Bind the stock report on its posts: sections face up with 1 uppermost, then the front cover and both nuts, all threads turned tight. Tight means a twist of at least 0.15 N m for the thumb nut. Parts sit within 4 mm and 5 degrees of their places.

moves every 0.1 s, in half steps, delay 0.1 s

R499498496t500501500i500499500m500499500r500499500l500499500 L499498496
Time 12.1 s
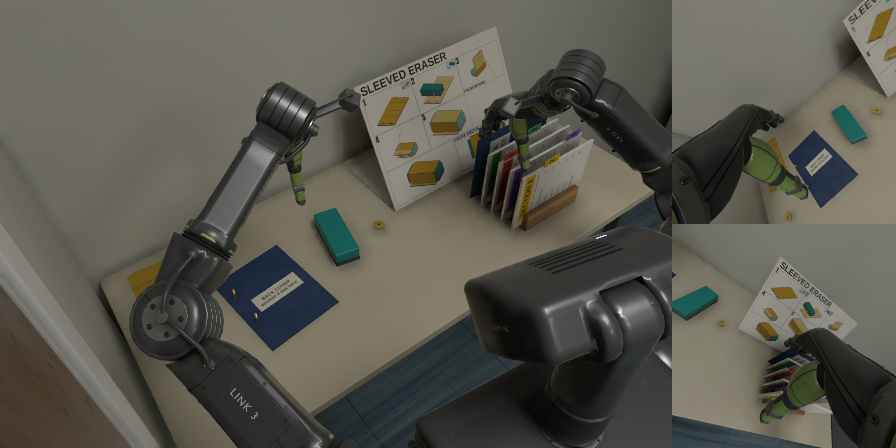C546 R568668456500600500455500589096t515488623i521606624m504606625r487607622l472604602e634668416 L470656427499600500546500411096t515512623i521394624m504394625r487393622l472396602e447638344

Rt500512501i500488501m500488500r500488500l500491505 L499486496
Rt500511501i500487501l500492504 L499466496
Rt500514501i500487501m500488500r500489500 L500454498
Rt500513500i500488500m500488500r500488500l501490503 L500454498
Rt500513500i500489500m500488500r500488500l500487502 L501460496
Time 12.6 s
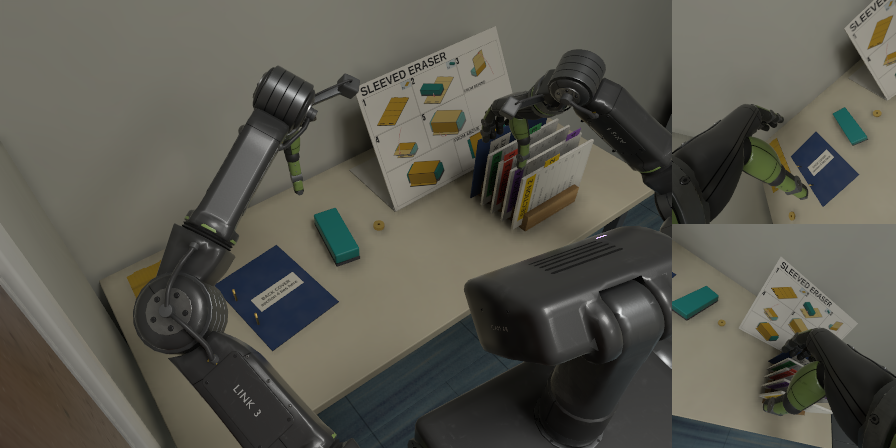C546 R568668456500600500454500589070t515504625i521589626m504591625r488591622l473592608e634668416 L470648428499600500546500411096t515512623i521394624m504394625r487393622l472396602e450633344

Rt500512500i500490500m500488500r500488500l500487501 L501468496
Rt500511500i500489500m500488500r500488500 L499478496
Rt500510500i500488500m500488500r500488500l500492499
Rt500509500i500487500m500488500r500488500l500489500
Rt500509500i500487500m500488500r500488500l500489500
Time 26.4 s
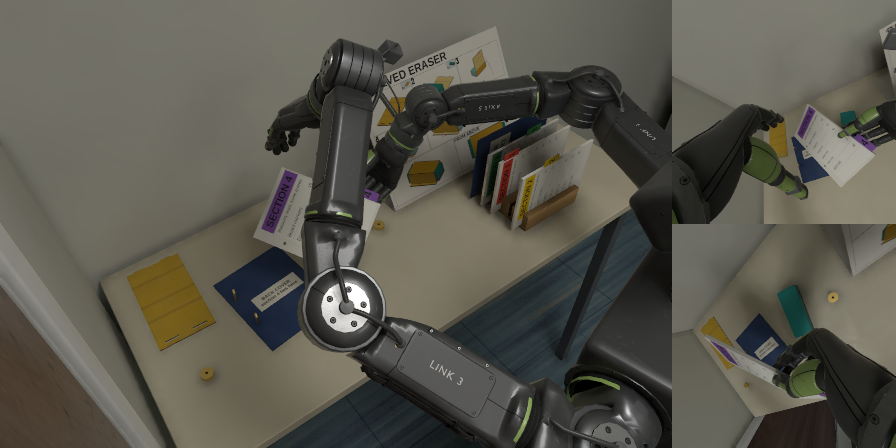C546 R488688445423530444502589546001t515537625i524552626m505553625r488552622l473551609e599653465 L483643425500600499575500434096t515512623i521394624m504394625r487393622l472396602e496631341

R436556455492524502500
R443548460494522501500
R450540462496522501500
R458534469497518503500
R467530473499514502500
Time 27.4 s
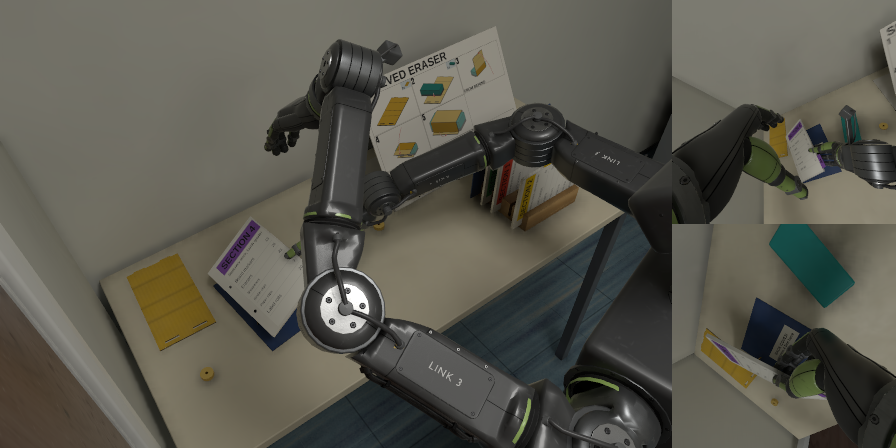C546 R466709431409524465511593536001t515537625i522552626m505553625r488552622l473550609e579659452 L483643425500600499575500434096t515512623i521394624m504394625r487393622l472396602e496631341

hold
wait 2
R504496501
R505496503
R504496501
hold
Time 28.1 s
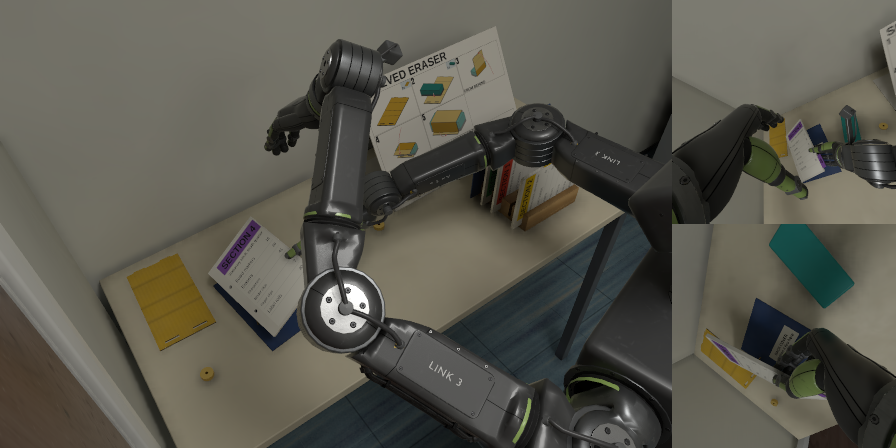C546 R466709432409525465511592536001t515537625i522552626m505553625r488552622l473550609e579659452 L483643425500600499575500434096t515512623i521394624m504394625r487393622l472396602e496631341

hold
hold
R504500501494504501500
R504502501486508501500
R504504501484508502500
R502504501486506503500
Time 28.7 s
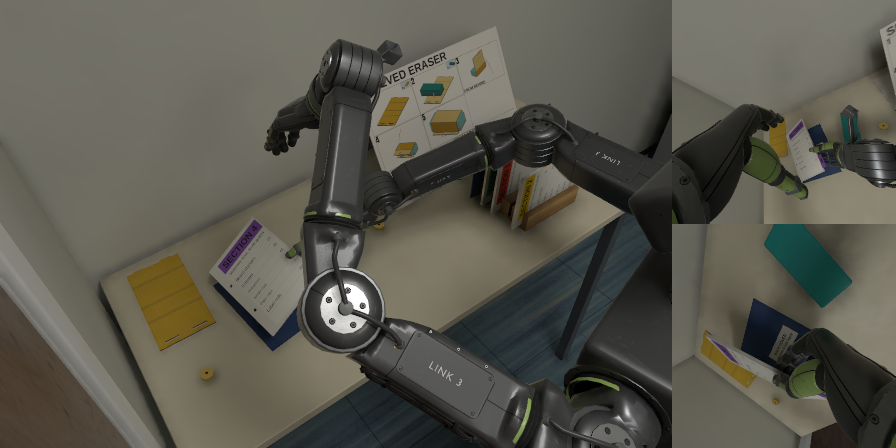C546 R467709432408522467512595530001t515537625i522552626m505553625r488552621l473550609e580660453 L483643425500600499575500434096t515512623i521394624m504394625r487393622l472396602e496631341

R502508501490504502500
R504508499494504501500
R504504499496502501500
hold
hold
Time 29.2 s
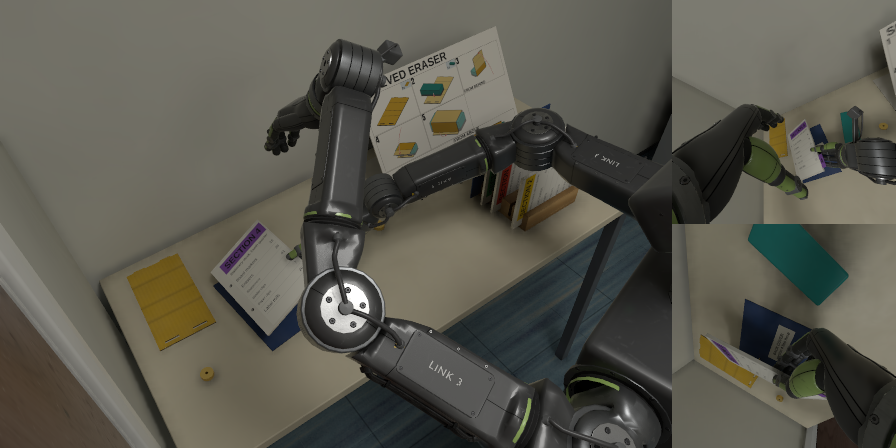C546 R467711432407519469512597523001t515537625i522552626m505553625r488552621l473550609e581663453 L483643425500600499575500434096t515512623i521394624m504394625r487393622l472396602e496631341

hold
R501500498
R501506498500498502500
R503510497
R504510501498500500500
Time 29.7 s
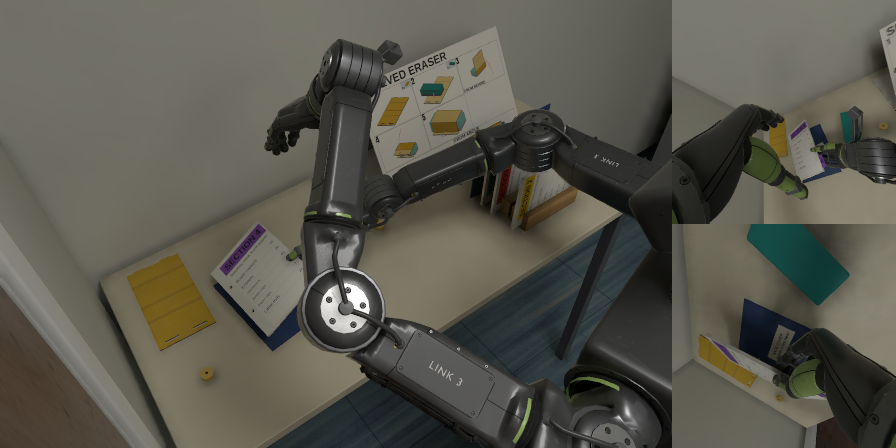C546 R467713432407519468512597523001t515537625i522552625m505553625r488552621l473550609e581664453 L483643425500600499575500434096t515512623i521394624m504394625r487393622l472396602e496631341

R507512503496502499500
R507514504496502499500
R509516504495502497500
R509518504493504497500
R507516503493504496500
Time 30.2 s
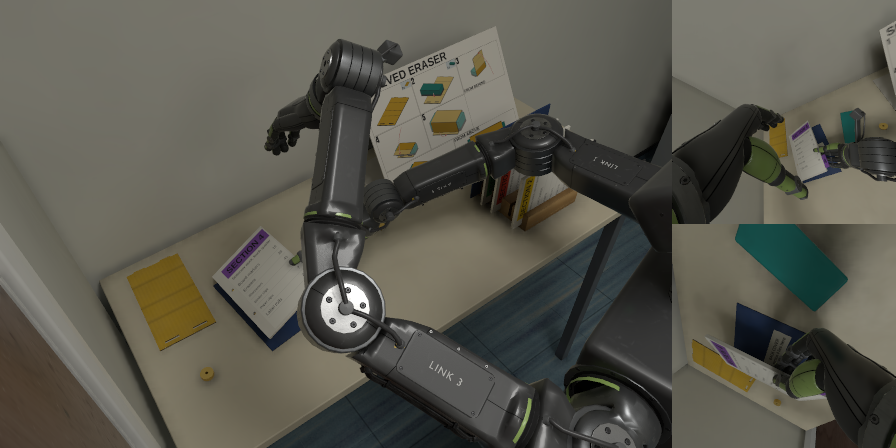C546 R468717433407520469514597519001t515537625i522552626m505553625r488552622l473550609e581667454 L483643425500600499575500434096t515512623i521394624m504394625r487393622l472396602e496631341

R507516503495502495500
R506514501498502492500
R504512499500502492500
R501504498501500496500t503524490m500499499l501498499
hold
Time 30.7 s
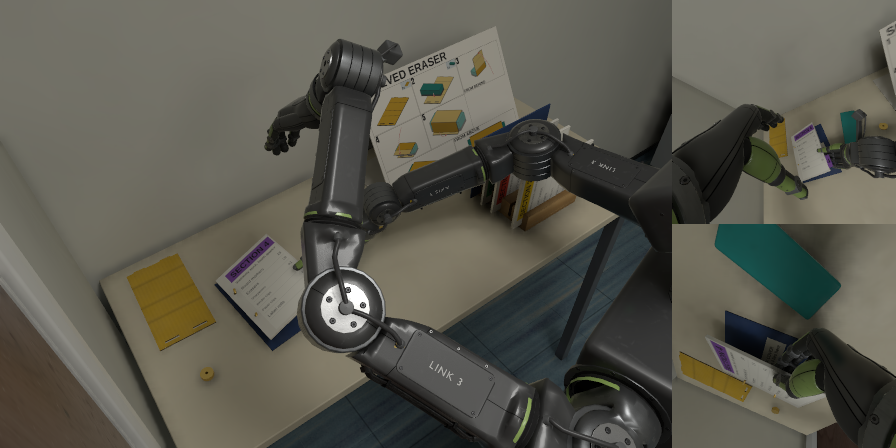C546 R469722434408524470520597516001t516537624i522553626m505554625r488552622l473551609e580669453 L483643425500600499575500434096t515512623i521394624m504394625r487393622l472396602e496631341

hold
R502506500504502491500
R502514500508502482500
R501514498507502478500
R501512498507502476500
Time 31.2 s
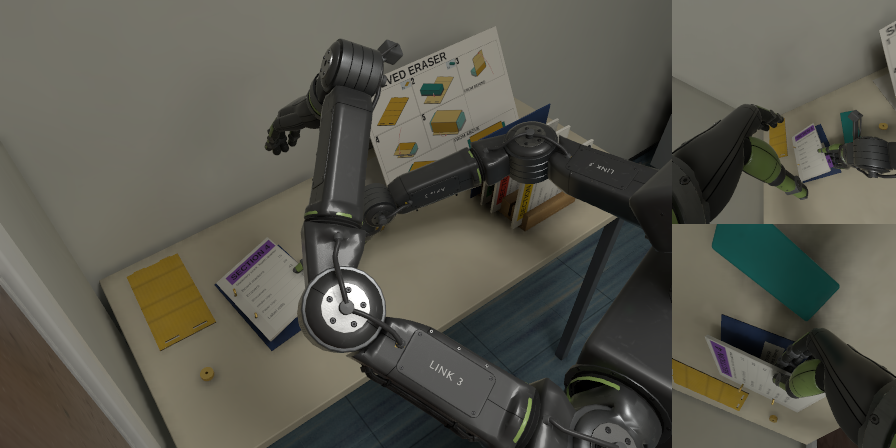C546 R469725434410534472529594519001t516538624i522553626m505554625r488552621l473550609e576668449 L483643425500600499575500434096t515512623i521394624m504394625r487393622l472396602e496631341

R500510498509502475500
R500508498509502477500t502523490i497482492m500499500l502498499
R501506498505502478500e468512458
R502504500504502481500t501517494i498486494r500498499
R504504499503502487500t500506498i500495498m500499499r500499500l501498499e484516473
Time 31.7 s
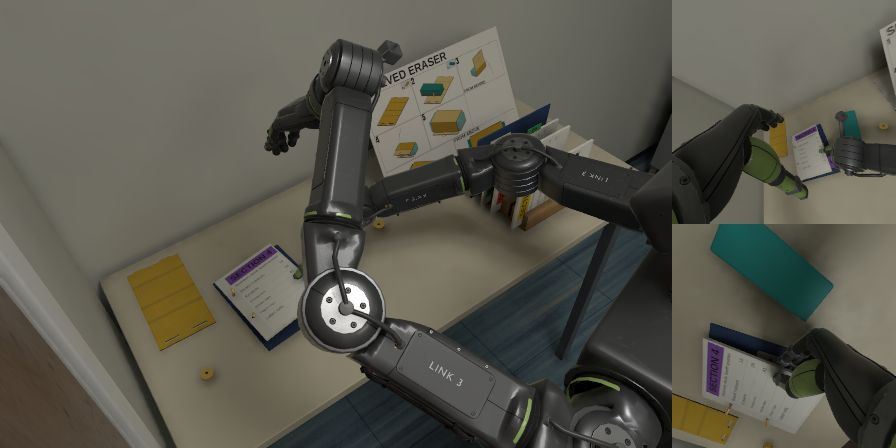C546 R468728434419553476548584524001t516538624i521555626m505554625r488552622l472554610e569668439 L483643425500600499575500434096t515512623i521394624m504394625r487393622l472396602e496631341

Rt500499500i501501500m500501500r500501500l500499500
Rt500497500i501502500m500503500r500503500l500502500
Rt500497500i501503500m500504500r500504500l500502500
Rl500502500
Rl500502500
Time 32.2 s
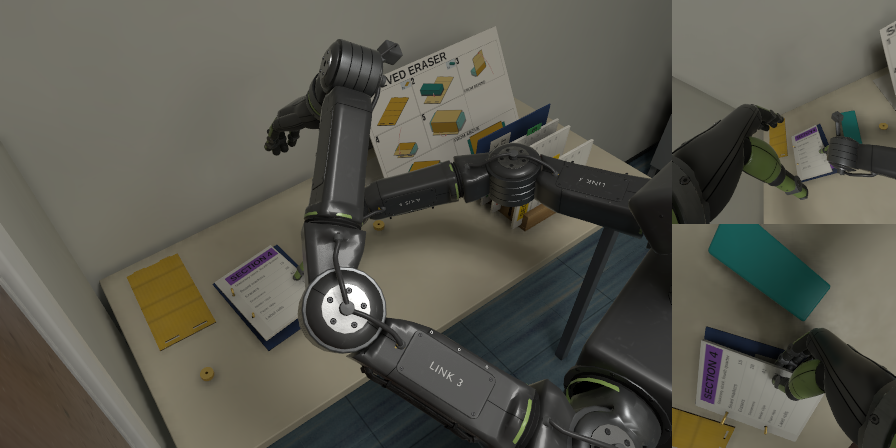C546 R469729434420556478551582525008t516534624i523558626m505557625r488555622l472557610e568669438 L483643425500600499575500434096t515512623i521394624m504394625r487393622l472396602e496631341

hold
Rl500500499
R509496504
R516496509l501498499
R527496510e523508530
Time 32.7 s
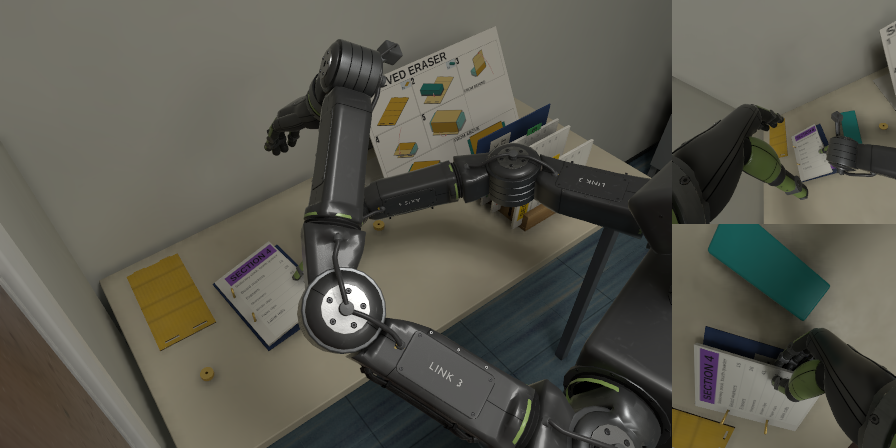C546 R469729434421557478551582525010t516533624i523559627m505558625r488556622l472559610e569669440 L483643425500600500575500434096t515512623i521394624m504394625r487393622l472396602e496631341

R534496506l501498499
R538494504l501498499
R539488501t500501500l500499500
R535476502
R529466501
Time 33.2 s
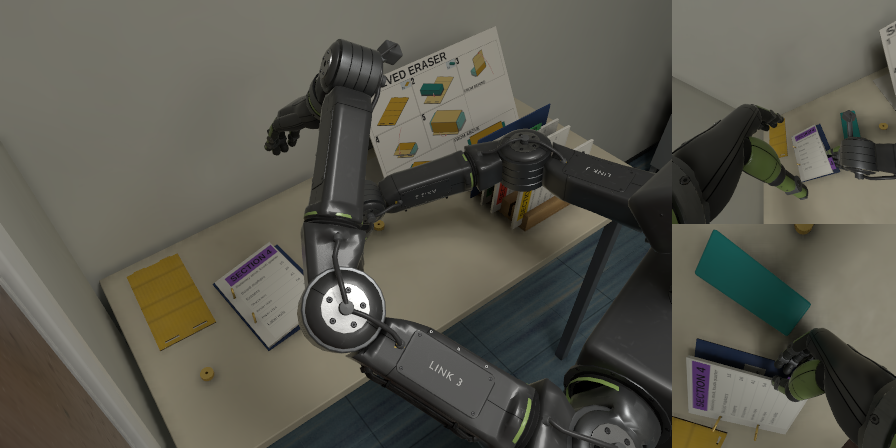C546 R478727435421556478551582525010t516534624i523559627m505558625r488557622l473557609e577667450 L483643425500600499575500434096t515512623i521394624m504394625r487393622l472396602e496631341

R520460499
R513464501t499500500i499501499r500503499l499506500
R506478501
R504492499i498500499l500504500
Rl500501500
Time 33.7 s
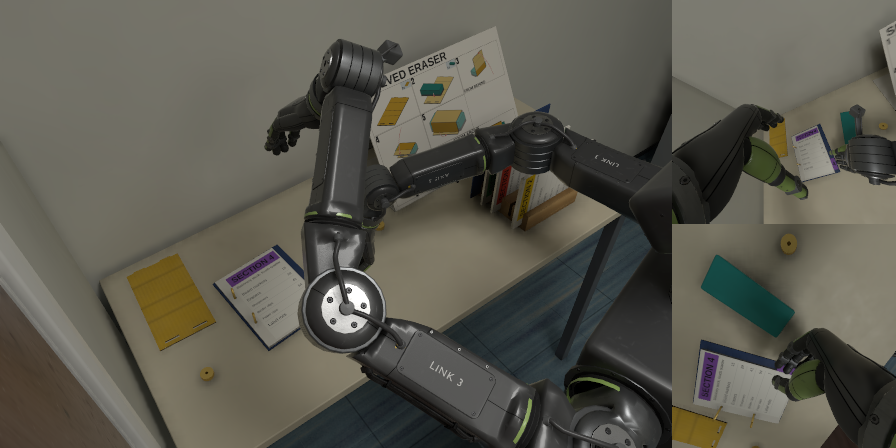C546 R482720436421557478551582525009t516534624i522560626m505558625r488559621l472562609e580664452 L483643425500600499575500434096t515512623i521394624m504394625r487393622l472396602e496631341

hold
R504496501500498500500t499499500i500501500m499502500r500502500l500501500
R516484515503490497500
R532468532508480492500l500501500
R545454545511472487500m500501500
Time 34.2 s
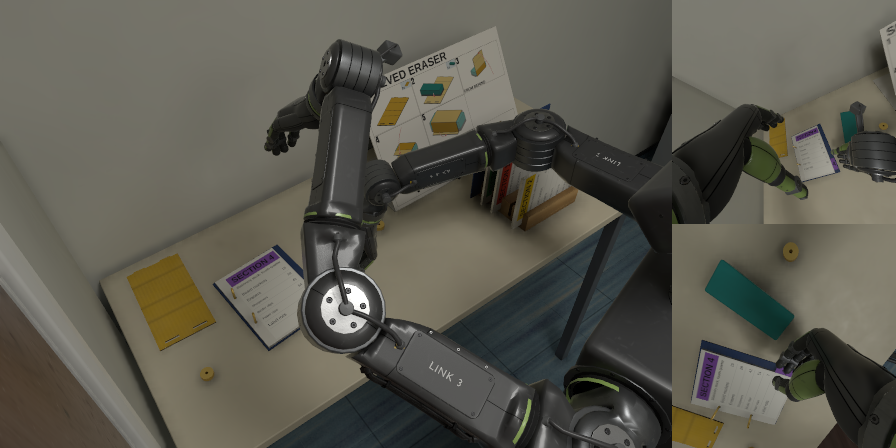C546 R484718438423558475551581529011t515534624i521560625m504560625r488561621l473563609e581663453 L483643425500600499575500434096t515512623i521394624m504394625r487393622l472396602e496631341

R555448553515466484500
R565442559517460484500
R574438563519458485500
R578438564524458486500
R582440563524460486500
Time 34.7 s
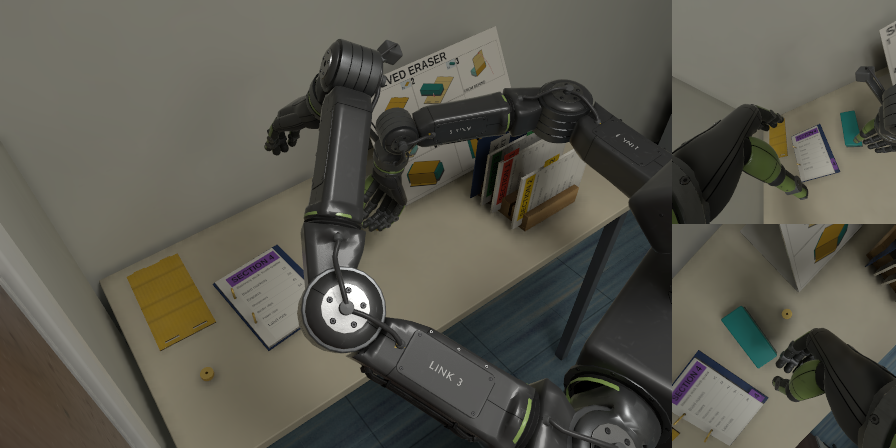C546 R504702455446575461545564562012t515533624i521560625m504561625r488561621l473563609e594651462 L483643425500600499575500434096t515512623i521394624m504394625r487393622l472396602e496631341

R584442561524460488500
R586444560524460490500
R587448558525462492500
R589452555525464494500
R593454555526464498500
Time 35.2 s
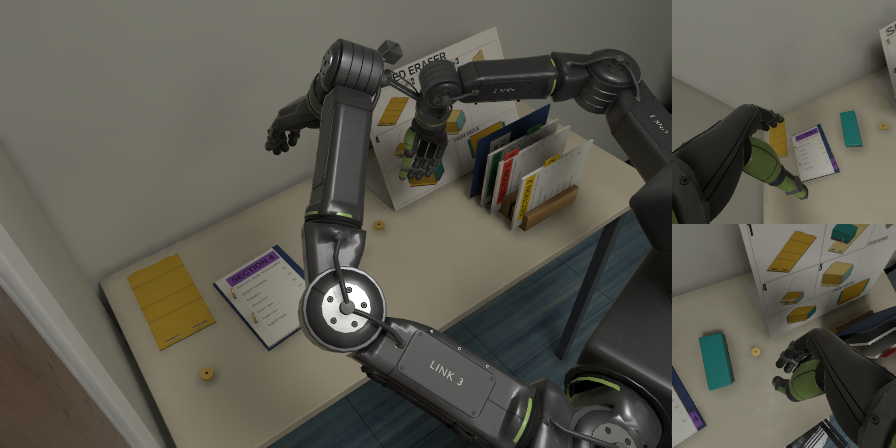C546 R528688472467587465522544587012t515533624i521560625m504561625r488562621l473563609e615643469 L483643425500600499575500434096t515512623i521394624m504394625r487393622l472396602e496631341

R595458554527464500500e600486514
R596462552527464500500
R600466551527464502500
R602470550526464504500
R603476548526464506500
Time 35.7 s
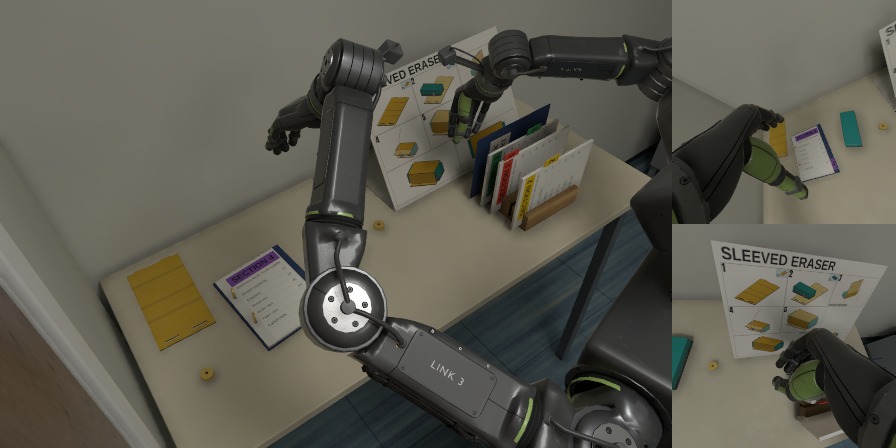C546 R553679486475594477493522597012t515533624i521560625m504561625r488561621l473563609e639642472 L484643425500600499575500434096t515512623i521394624m504394625r487393622l472396602e496631341

R603484546525466509500
R603490544523466511500
R599498539523468511500
R592508534521470512500
R581512529517474512500
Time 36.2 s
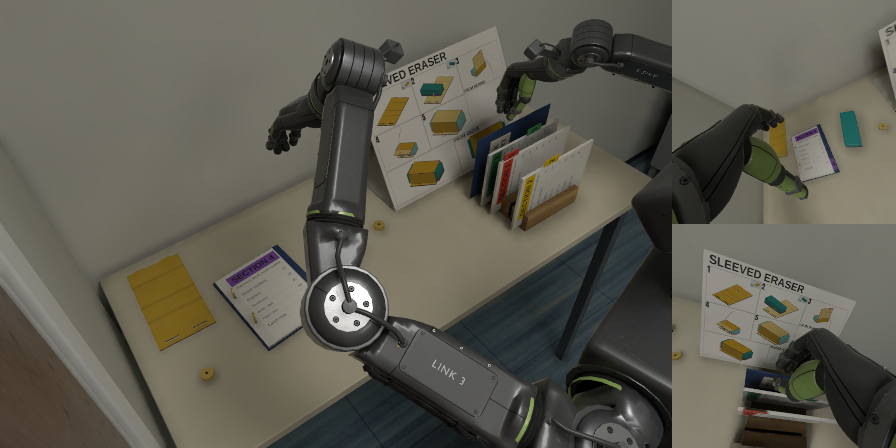C546 R583678500470595491459496591012t515533624i521560625m504561625r488561621l473563609e677658462 L484643425500600499575500434096t515512623i521394624m504394625r487393622l472396602e496631341

R571516525515478511500
R559522517512482509500
R546528512510486508500
R528532506505490505500
R515530503502494501500
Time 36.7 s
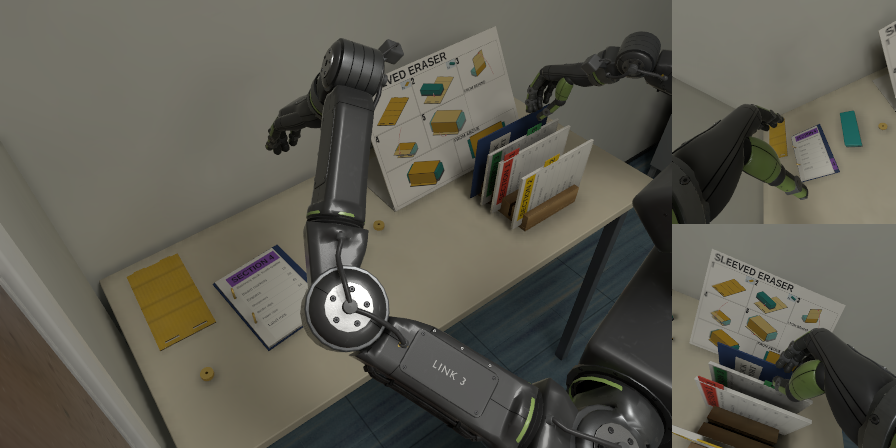C546 R597685505464593495446484583012t515533624i521560625m504561625r488561621l473563609e691667451 L484643425500600499575500434096t515512623i521394624m504394625r487393622l472396602e496631341

R504516499
hold
hold
hold
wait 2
R497498497
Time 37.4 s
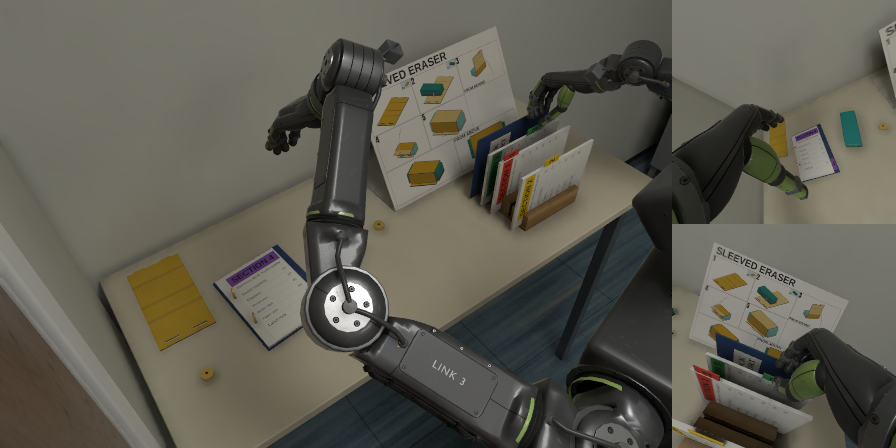C546 R598688505464593495446483582012t515533624i521560625m504561625r488561621l473563609e692667450 L484643425500600499575500434096t515512623i521394624m504394625r487393622l472396602e496631341

hold
hold
R501496496
hold
R499498496
R501510496
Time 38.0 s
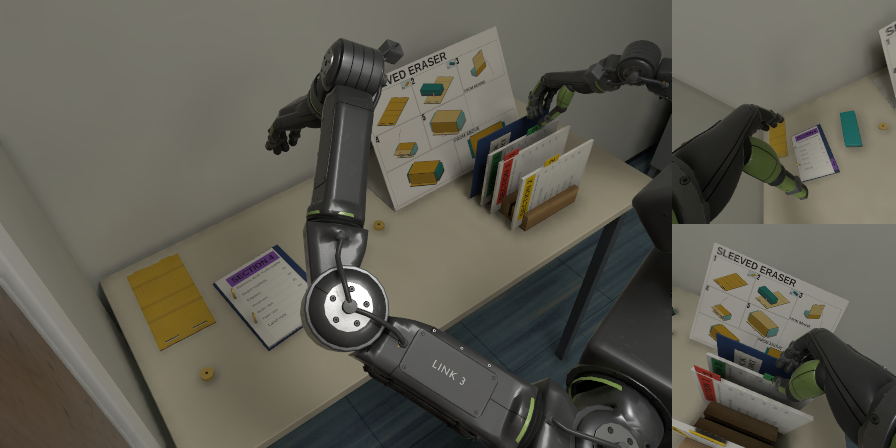C546 R598688505464593495446483582012t515533624i521560625m504561625r488561621l473563609e692667450 L484643425500600499575500434096t515512623i521394624m504394625r487393622l472396602e496631341

R501520496
R501526498500502500500
R501526498
R501526498e504512493
R501526498e505510495
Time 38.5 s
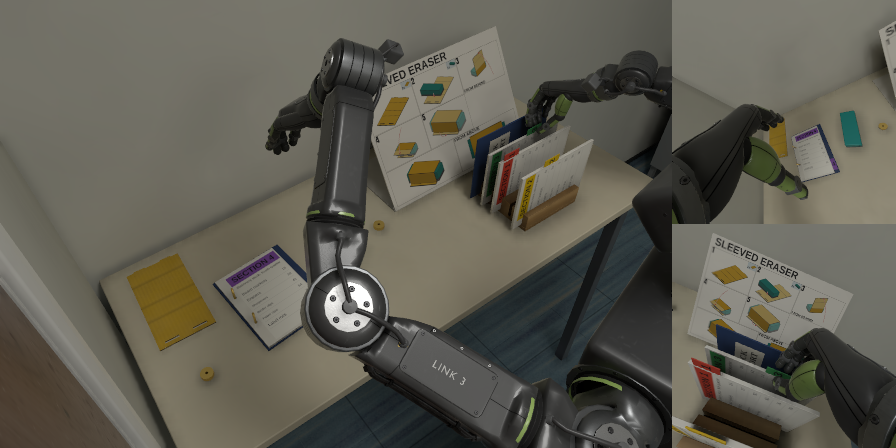C546 R598694505464593495446484583012t515533624i521560625m504560625r488561621l473563609e693668449 L484643425500600499575500434096t515512623i521394624m504394625r487393622l472396602e496631341

R500522498
R500522498
Rm500503501
hold
R498508500t500503501i500495500m500497501r500496500l500495500
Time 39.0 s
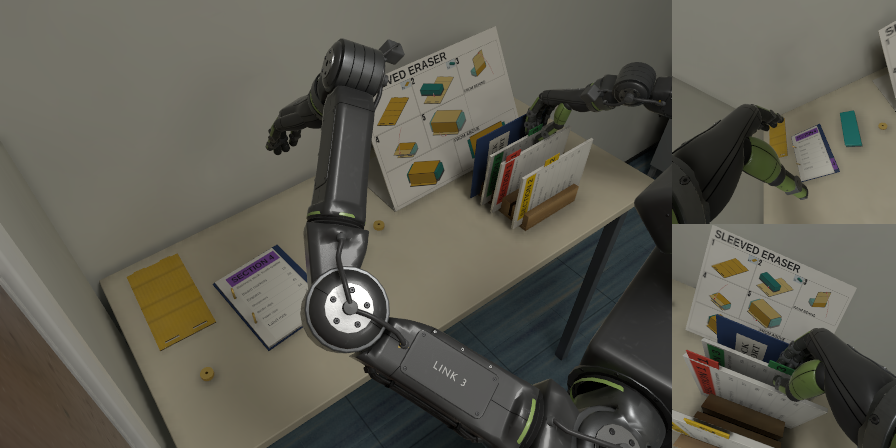C546 R598698505463593496447482583010t515535624i521560625m504559625r488561621l473563609e694669448 L484643425499600499575500434096t515512623i521394624m504394625r487393622l472396602e496631342

hold
Rt500504500i500495500m500498500r500496500l500495500
Rt500506500i500499500m500501500r500496500l500494500
Rt500505498i500497499m500498499r500492500l500494500
Rt501513495i499492497m500496498r500493500l500498499
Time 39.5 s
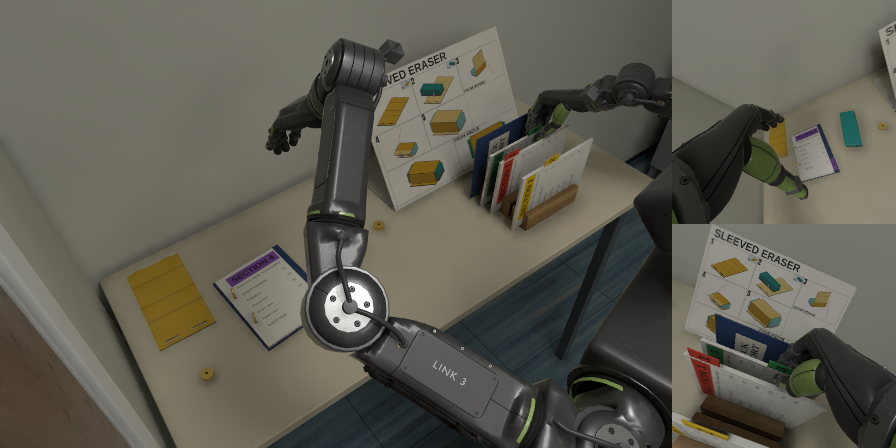C546 R598698505463593497447482583003t515538625i521557626m504557626r488556622l472557610e694669448 L484643425500600499575500434096t515512623i521394624m504394625r487393622l472396602e496631342

Rt502521491i499488495m500493497r500497499l501497499
Rt503524489i499488495r501495498l501497499
Rt503523490l501498499
Rr501495498l501498499
hold
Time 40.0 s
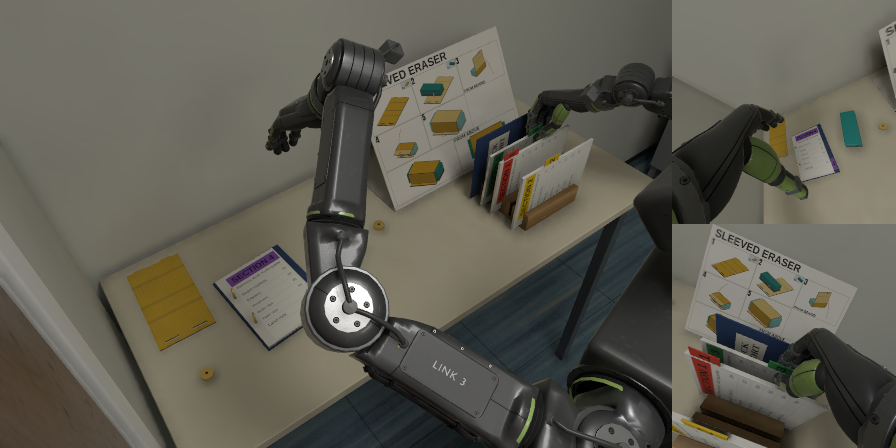C546 R598698505463593497446482582001t515539624i521555625m504555625r487555622l472556609e694669448 L484643425500600499575500434096t515512623i521394624m504394625r487393622l472396602e496631342

hold
R500496498
R500488498
R500474498
R499458496
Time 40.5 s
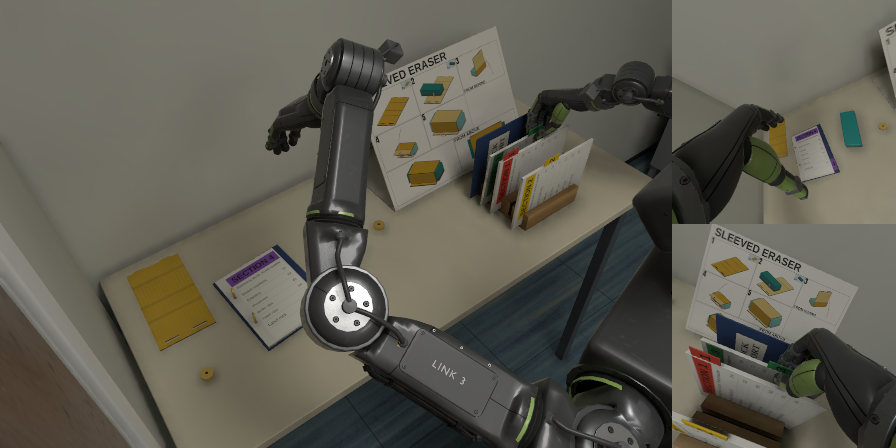C546 R598698505464593495446483583001t515539624i521555625m504555625r487555622l472556609e694669449 L484643425500600499575500434096t515512623i521394624m504394625r487393622l472396602e496631341

R501448494
R501448496
R500442498
R500432498
R500416498
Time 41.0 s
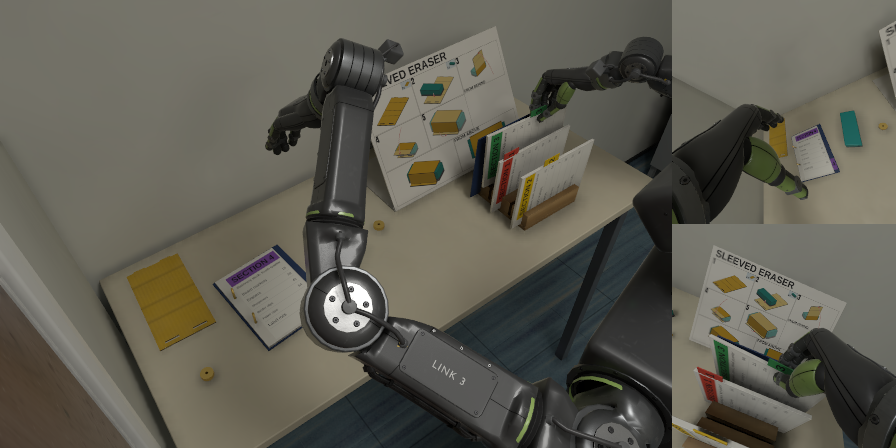C546 R598682505464593495446483583000t516539624i521556625m504554625r488552621l473554609e691667452 L484643425500600499575500434096t515512623i521394624m504394625r487393622l472396602e496631341

R501402498t501522491
R499392496
R494390493498500500500
R470400484491504498500
R443418474481508496500
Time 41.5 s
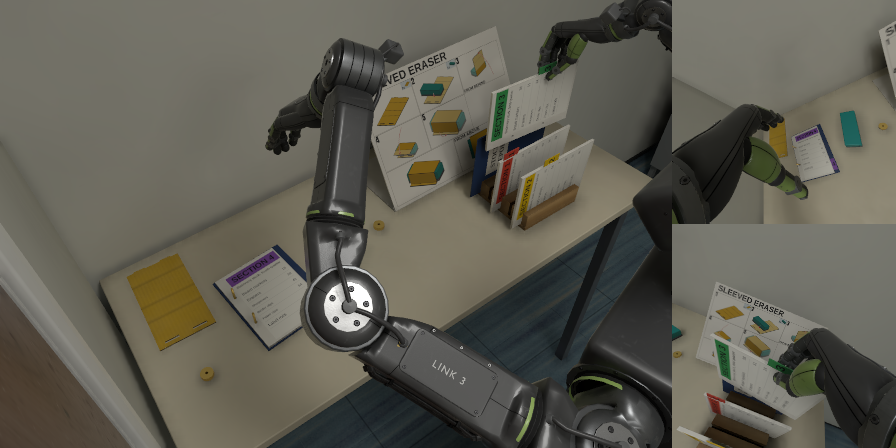C546 R595655504464593493447486584000t516539624i521556625m504554625r488552621l473554609e681658460 L484643425499600499575500434096t515512623i521394624m504394625r487393622l472396602e496631341

R420440465474512496500e426432536
R408460458470516495500e422430528
R405472452468516493500
R402486449466516494500t500522491i499487495m500496499
R403496446466518496500
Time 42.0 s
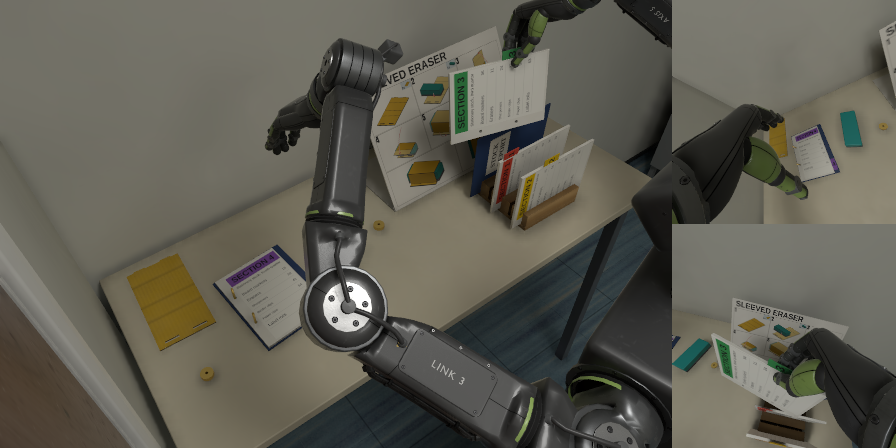C546 R571645492467590471459514590000t516540624i521556625m504554625r488552621l473554609e658641468 L483643425500600499575500434096t515512623i521394624m504394625r487393622l472396602e496631341

R405504446466518496500
R407512445466518496500
R407518443466518496500
R411526443469520497500e426486501
R413532442469520497500e432492497
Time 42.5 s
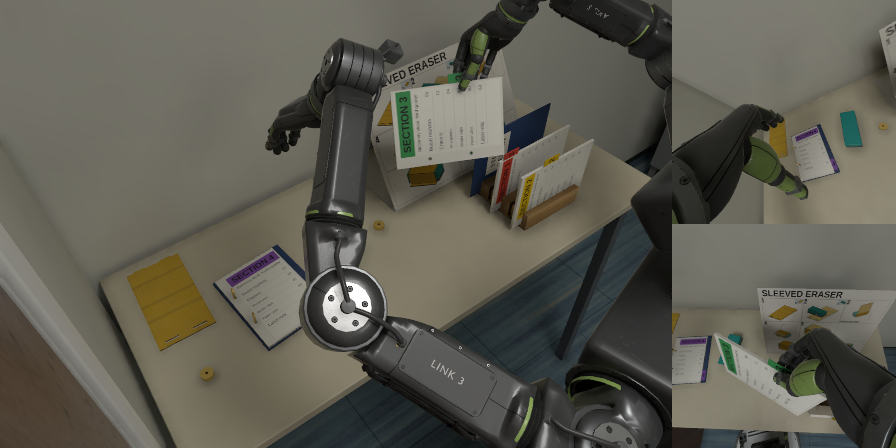C546 R545649477463579450476544587000t516540624i520556626m504554625r488552621l473554609e637635469 L483643425500600499575500434096t515512623i521394624m504394625r487393622l472396602e496631341

R417538443469522499500e432498497
R418542445469522499500
R419546445469522501500
R419550445471524500500
R421554444472524502500
